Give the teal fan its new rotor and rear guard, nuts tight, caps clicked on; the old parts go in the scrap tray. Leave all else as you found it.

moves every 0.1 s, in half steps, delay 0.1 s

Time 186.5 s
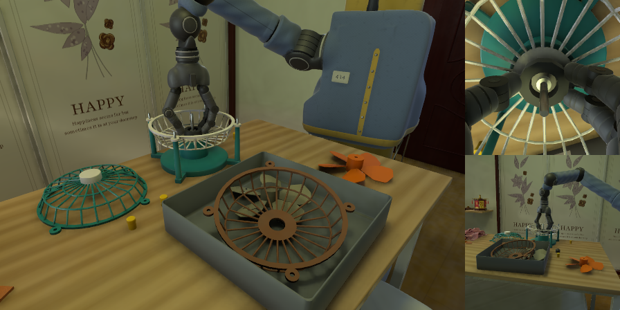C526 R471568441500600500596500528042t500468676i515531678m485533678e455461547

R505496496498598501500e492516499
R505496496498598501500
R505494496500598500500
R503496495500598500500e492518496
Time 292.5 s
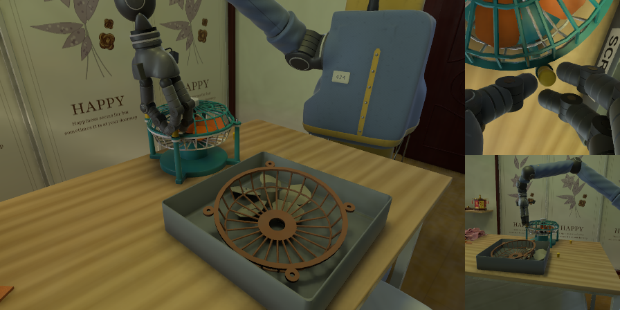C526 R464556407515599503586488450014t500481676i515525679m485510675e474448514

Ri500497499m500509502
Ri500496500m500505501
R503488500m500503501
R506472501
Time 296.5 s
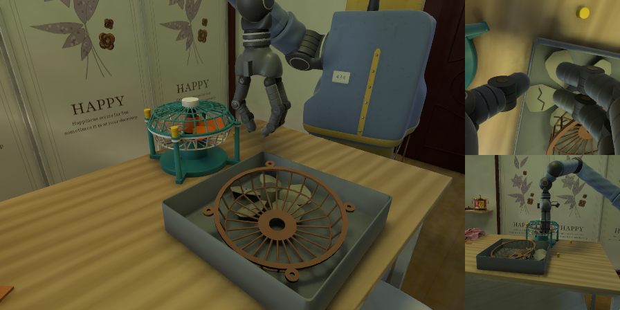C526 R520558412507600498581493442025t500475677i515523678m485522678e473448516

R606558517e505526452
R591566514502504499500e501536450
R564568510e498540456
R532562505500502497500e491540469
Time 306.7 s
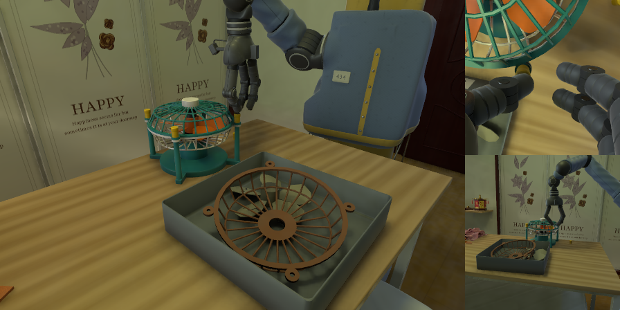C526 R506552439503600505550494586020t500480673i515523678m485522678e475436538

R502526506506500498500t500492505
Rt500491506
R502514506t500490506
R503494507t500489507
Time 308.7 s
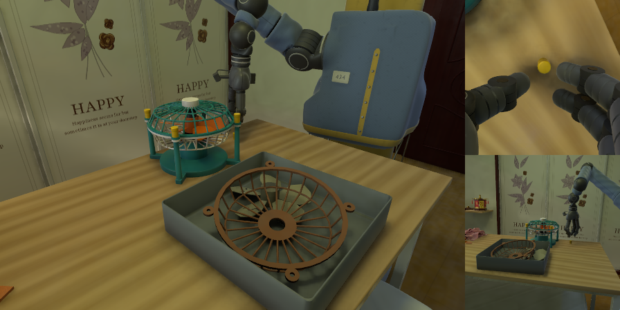C526 R504577482494600506488493599025t500475677i515523678m485522678e460450565

R503500500500500500500
hold
hold
R503512500e480530498
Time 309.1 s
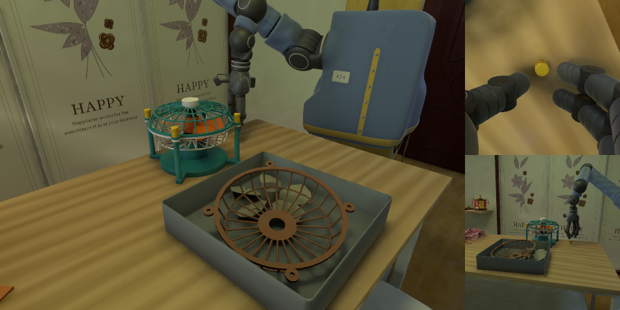C526 R504580483495600506487493599025t500475677i515523678m485522678e460451565

R503526500e467552491
R503532500e471548490
R503526500
R506520501
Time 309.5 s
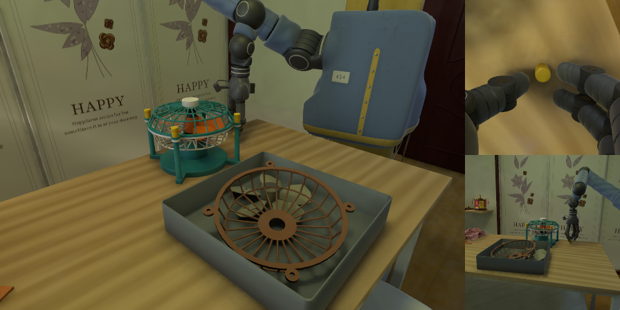C526 R504585483495600506487493599025t500475677i515523678m485522678e455457563

R506518501
R503512500
hold
hold
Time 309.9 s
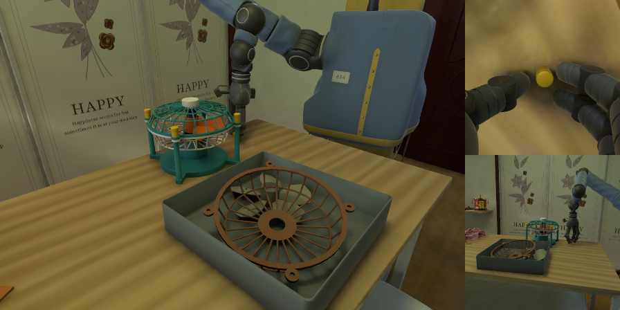C526 R504589483495600506487493599025t500475677i515523678m485522678e454460560

Rt500504500i500496500m500497500
Rt500505500i500495500m500496500
Rt500505500i500495500
Rt500505500i500495500m500496500
Rt500505500i500495500m500496500
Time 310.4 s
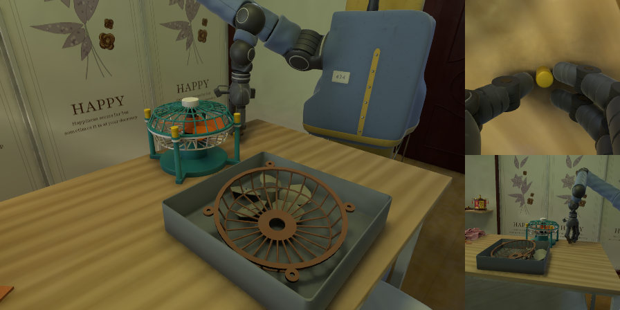C526 R504588483495600506487493599017t500480677i515519678m485519678e454460561

Rt500505500i500495500m500496500
Rt500500499i500499500m500496501
Rt500499499i500500499m500496500
Rm500495500
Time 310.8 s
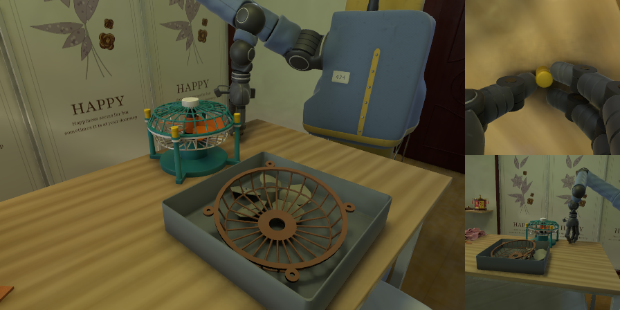C526 R504588483495600506487493599010t500483677i515517679m485515678e454460561

Rm500495500
Rm500495500
Rt500502499i500498499m500498499
Rt500509497i500492498m500494497
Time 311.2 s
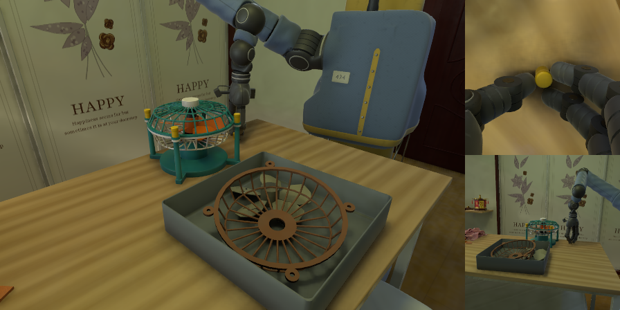C526 R504588483495600506487493599009t500482676i515517678m485509678e454460561

Rt500516493i500487495m500490494
Rt500517493i500486495m500489495
Ri500484493
Ri500483493
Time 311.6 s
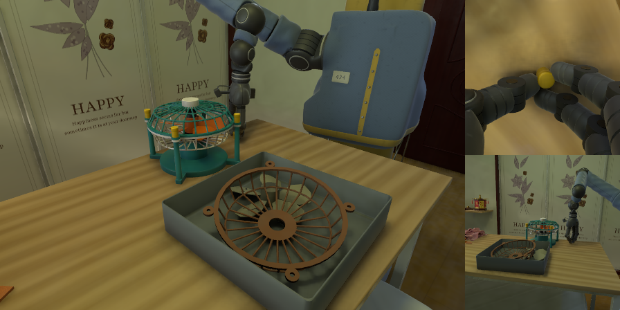C526 R504588483495600506487493599000t500486675i515517678m485501674e454460561

Ri500482493
hold
R503492500t500509497i500486495m500500501
R502470499t500503499i500490497m500504502
R499444498500496500500
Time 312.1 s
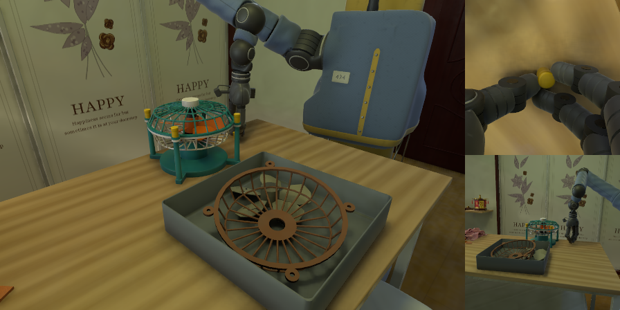C526 R504588483495600506487493599000t500486675i515517678m485500674e454460561

R491420495501488502500e517466537
R481408492501478502500t500506498m500501500e524460540
R467400485503464503500t500508497i500489496m500498499e526460538
R458398483503454503500t500510496i500487495m500497498e526464538
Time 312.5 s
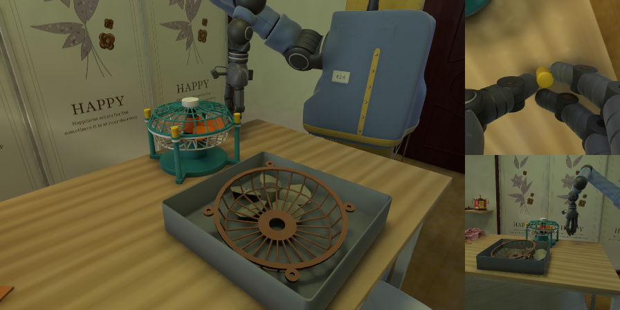C526 R501571482494600506476493597002t500485676i515517678m485503675e458453567

R452396479503448503500t500512495i500486494m500496498e528464534
R452402479503448503500t500514494i500484494m500495498e525466528
R457426481502450506500t500515493i500483493m500495498
R458452483502452506500
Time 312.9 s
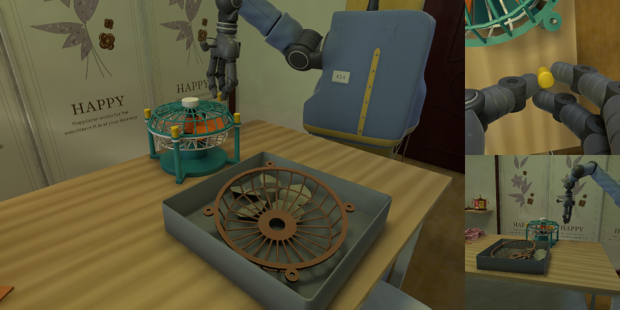C526 R491551478490599504443491582000t500486675i515517678m485500674e464445575

R455476482501450504500i500481492m500495498
R455490482501450504500e496508511
R466510486499460506500e492512506
R480520491498474504500e488516502
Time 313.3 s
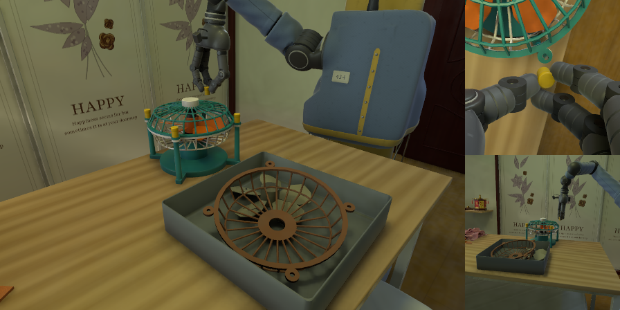C526 R481547474487599500418489557000t500486675i515517678m485499673e465444577

R492518496500488503500
Rt500510496i500485494m500500501
Rt500504499i500489496m500504502
hold
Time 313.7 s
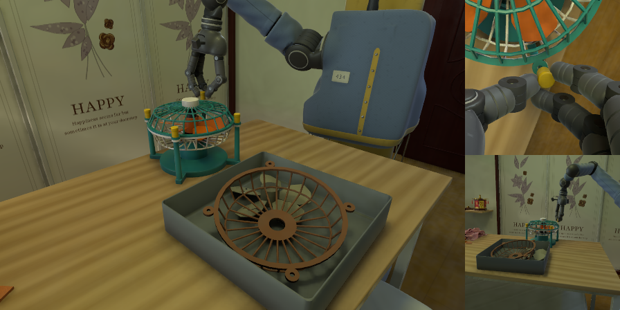C526 R479550473485599499414488550000t500486675i515517678m485499674e464445577

Rt500505498
hold
R503502500500500497500
R502506499499500493500
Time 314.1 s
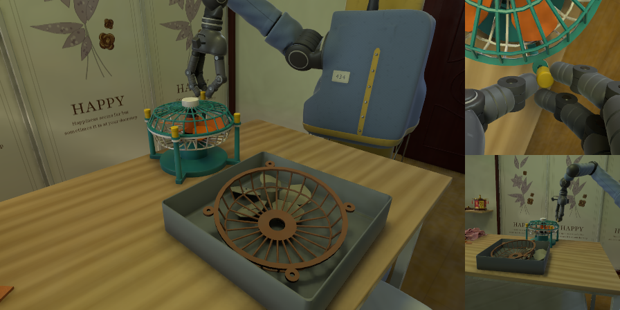C526 R479550473485599499414488550002t500485676i515516678m485502675e464445577

R500512500499500493500
R501514502499500496500
R503516500
R504516499
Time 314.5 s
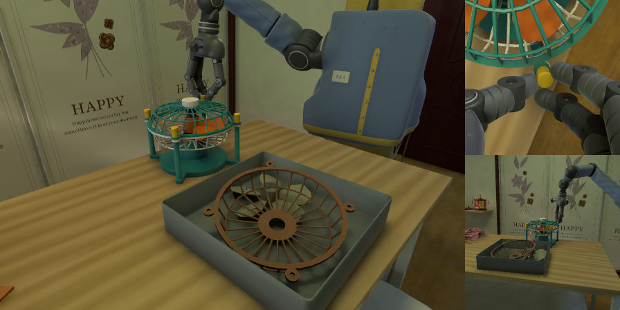C526 R478553473490599499414492550002t500485676i515516678m485502675e462448578

R503512500
R503504500
hold
hold
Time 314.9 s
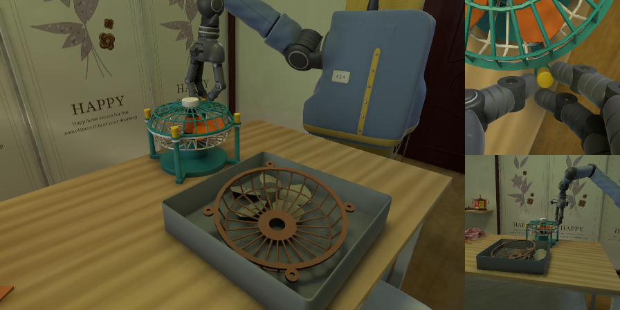C526 R478556473490599499414492550002t500485676i515516678m485502675e461450577

hold
hold
R504496499
hold
